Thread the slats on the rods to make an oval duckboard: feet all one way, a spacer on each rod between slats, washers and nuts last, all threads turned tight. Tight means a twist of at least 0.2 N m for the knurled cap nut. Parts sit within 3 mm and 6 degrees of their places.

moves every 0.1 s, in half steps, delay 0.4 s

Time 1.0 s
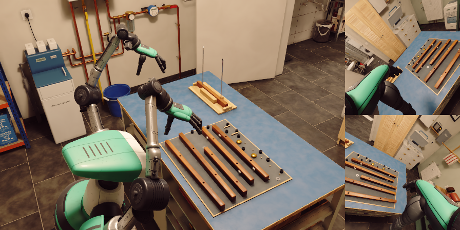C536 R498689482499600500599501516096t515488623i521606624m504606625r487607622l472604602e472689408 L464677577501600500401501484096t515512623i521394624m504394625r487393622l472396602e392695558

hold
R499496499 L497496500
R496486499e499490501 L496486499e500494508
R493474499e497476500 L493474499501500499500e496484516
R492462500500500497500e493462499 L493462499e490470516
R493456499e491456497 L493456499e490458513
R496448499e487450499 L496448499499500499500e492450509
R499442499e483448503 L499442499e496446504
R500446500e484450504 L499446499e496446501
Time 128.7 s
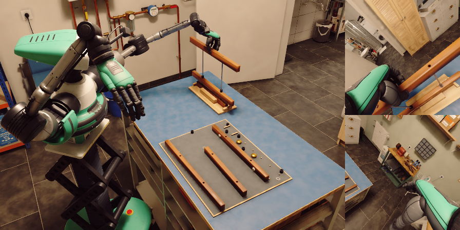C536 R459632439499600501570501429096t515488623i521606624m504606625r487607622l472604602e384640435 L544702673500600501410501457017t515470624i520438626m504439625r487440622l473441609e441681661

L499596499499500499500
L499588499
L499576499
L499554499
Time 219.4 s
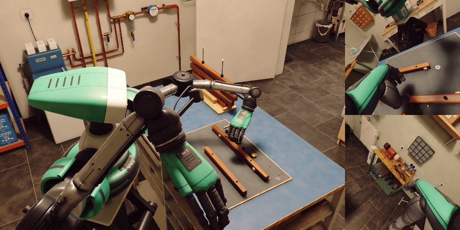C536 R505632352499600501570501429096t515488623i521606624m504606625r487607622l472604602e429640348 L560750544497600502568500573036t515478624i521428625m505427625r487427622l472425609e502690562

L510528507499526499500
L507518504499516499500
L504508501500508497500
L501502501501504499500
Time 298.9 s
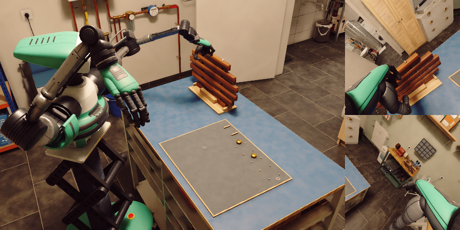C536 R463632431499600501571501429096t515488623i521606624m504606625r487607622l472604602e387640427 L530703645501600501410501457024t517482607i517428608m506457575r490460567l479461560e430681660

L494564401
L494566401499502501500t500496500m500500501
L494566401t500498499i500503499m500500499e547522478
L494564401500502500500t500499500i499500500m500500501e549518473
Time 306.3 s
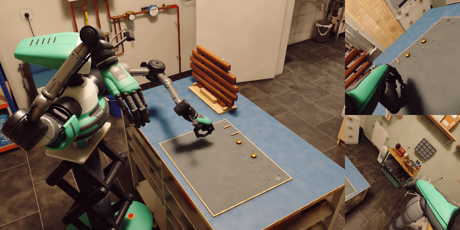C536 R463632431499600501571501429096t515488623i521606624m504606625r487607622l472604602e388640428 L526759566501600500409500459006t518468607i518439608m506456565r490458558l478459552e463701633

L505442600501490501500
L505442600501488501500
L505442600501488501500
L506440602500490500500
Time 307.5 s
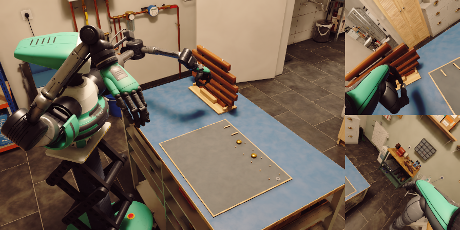C536 R463632431499600501571501429096t515488623i521606624m504606625r487607622l472604602e388640428 L528721628499600500420500440006t518468607i518439608m506456565r490458558l478459552e435684658

L504442602501488499500
L505446603500490500500
L506452605500490500500
L506462607503488500500
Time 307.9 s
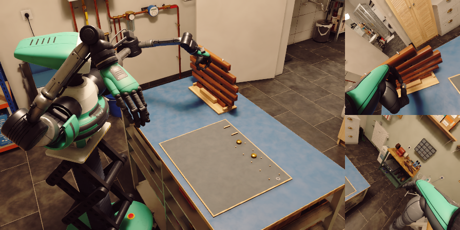C536 R463632432499600501571501429096t515488623i521606624m504606625r487607622l472604602e388640428 L529709649500600500425500434006t518468607i518439608m506456565r490458558l478459552e432682659

L506472607503488500500
L505486609503490500500
L506496607501490499500
L505500592503490497500
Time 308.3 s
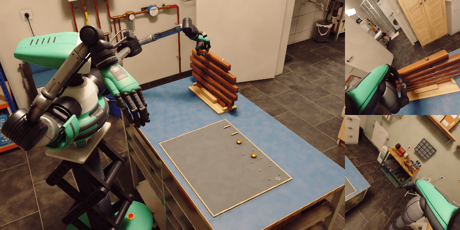C536 R463632431499600501571501429096t515488623i521606624m504606625r487607622l472604602e388640428 L530698670500600499430499429006t518468607i518439608m506456565r490458558l478459552e434681658

L505502564t499498499i501506497e517494491
Re496496499 L505502535503496500500e508492494
L503500514e506496500
hold
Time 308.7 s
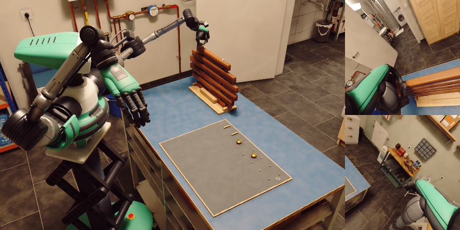C536 R463632431499600501571501429096t515488623i521606624m504606625r487607622l472604602e388640428 L530696692499600499435499424006t518468607i518439608m506456565r490458558l478459552e440682656

L500498500501500499500
hold
hold
hold
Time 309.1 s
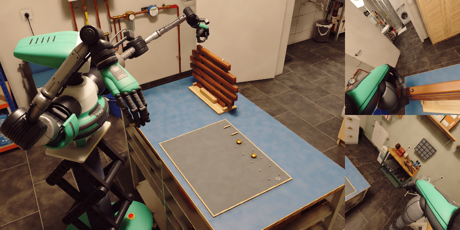C536 R463632431499600501571501429096t515488623i521606624m504606625r487607622l472604602e387640428 L531697699499600500437499422006t518469607i518440608m506456565r490458558l478459552e441681655

L500504494
L501510490
L501518484
L501522482
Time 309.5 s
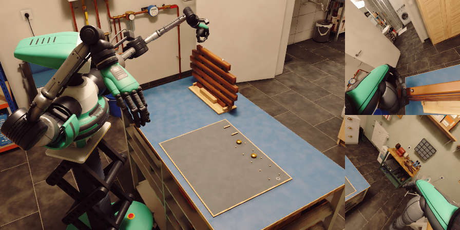C536 R463632432499600501571501429096t515488623i521606624m504606625r487607622l472604602e387640428 L531697699500600500437500422006t518469607i518440608m506456565r490458558l478459552e441681655

L500518489
L500512497
L501506501
hold
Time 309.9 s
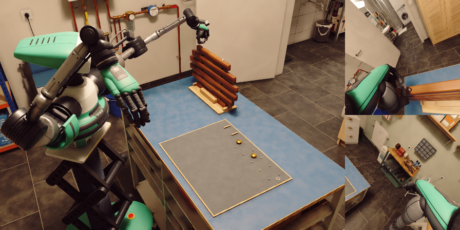C536 R463632431499600501571501429096t515488623i521606624m504606625r487607622l472604602e387640428 L531699697500600501437500422006t518469607i518440608m506456565r490458558l478459552e439681656

hold
hold
L499500499
L499502499
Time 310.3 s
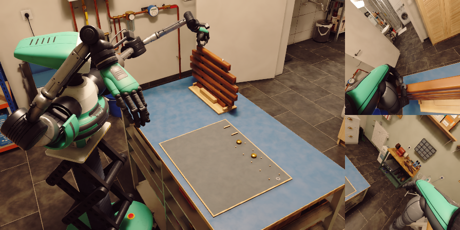C536 R463632431499600501571501429096t515488623i521606624m504606625r487607622l472604602e387640428 L531701696500600501437500422006t518469607i518440608m506456565r490458558l478459552e438682656

L499504501
L499504504
L499506504
L500508503
L500510500
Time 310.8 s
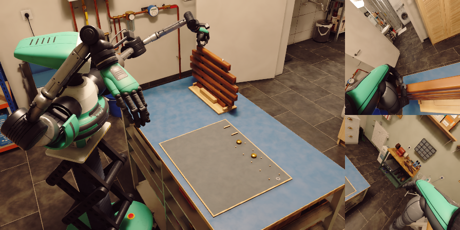C536 R463632431499600501571501429096t515488623i521606624m504606625r487607622l472604602e387640428 L531702696500600501437500422006t518469607i518440608m506456565r490458558l478459552e438682656

L500512500
L499512499
L499510499
L501506499
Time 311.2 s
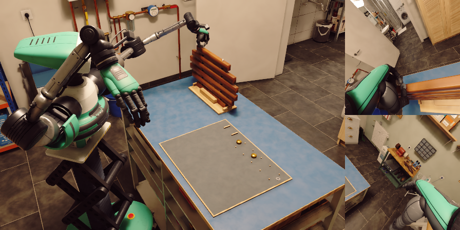C536 R463632431499600501571501429096t515488623i521606624m504606625r487607622l472604602e387640428 L531703697500600501437500422006t518469607i518440608m506456565r490458558l478459552e437682657

hold
hold
hold
L500502500t500499499i501503499
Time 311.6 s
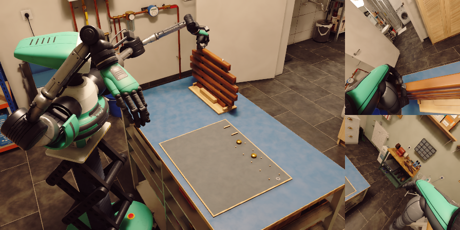C536 R463632431499600501571501429096t515488623i521606624m504606625r487607622l472604602e387640428 L531705697500600501437501422006t518469607i518440608m506456565r490458558l478459552e437682657

Lt500500501i500501500
Lt500501500i500499500
Lt500502500i500498500
Lt500503501i500497500
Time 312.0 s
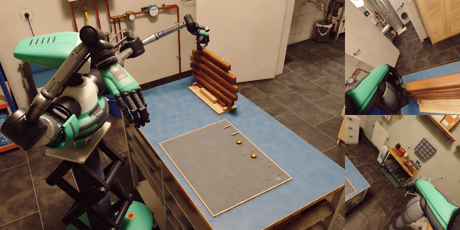C536 R463632431499600501571501429096t515488623i521606624m504606625r487607622l472604602e387640428 L531705696500600501437500422006t518469607i518440608m506456565r490458558l478459552e437682657

Lt500504501i499496500
Lt499508502i498492500m500501504r500500502l500500502
Lt499508502i499494500m500500506
Lt500507501i500497500m500500506r500502506l501502504
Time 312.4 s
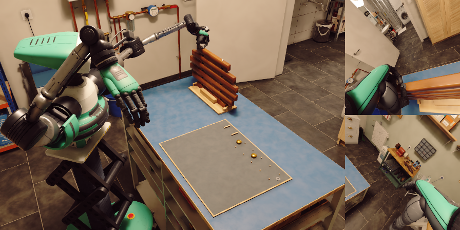C536 R463632431499600501571501429096t515488623i521606624m504606625r487607622l472604602e387640428 L531706696500600501437500422008t518470606i518438608m506456565r490458558l478459552e436682657

Lt500505500m500500505r500501505l500501503
L500498500t500504499m500500504r500501505l500500503
L500488500t500498499r500500502l500500502
L499474501t501496500m500500501r500500502
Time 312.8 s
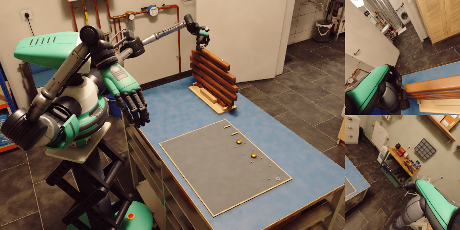C536 R463632431499600501571501429096t515488623i521606624m504606625r487607622l472604602e387640428 L531705696500600501437500422018t517476607i517431608m506456570r490459561l478459555e437682657

L497464500497500500500
L497464500t500498500l501500501
L500474500
L500486500
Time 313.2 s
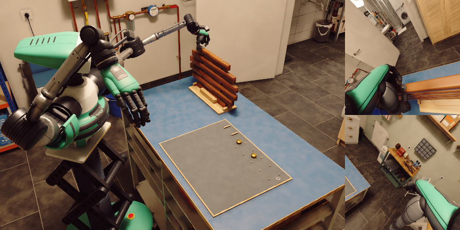C536 R463632432499600501571501429096t515488623i521606624m504606625r487607622l472604602e387640428 L531703697500600501437500422018t517477607i517431608m506456574r490460565l478460558e437682657

L500494500l500501501
hold
hold
hold
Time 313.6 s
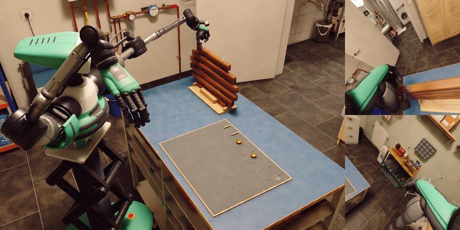C536 R463632431499600501571501429096t515488623i521606624m504606625r487607622l472604602e387640428 L531698696500600499437499422016t517475607i517431608m506456574r490460566l479460559e440681656

B501499500
B506494500
B513488500
B519481500
B525476499
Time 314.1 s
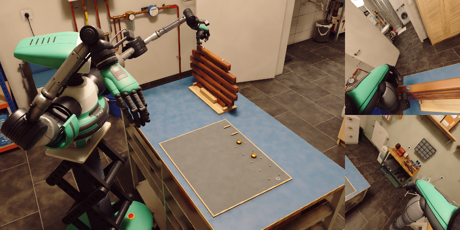C536 R463632431499600501571501429096t515488623i521606624m504606625r487607622l472604602e387640427 L531698696500600499437499422016t517475607i517431608m506456574r490460566l479461560e440681655

B531470499
B536466499
B539462500
B541460500
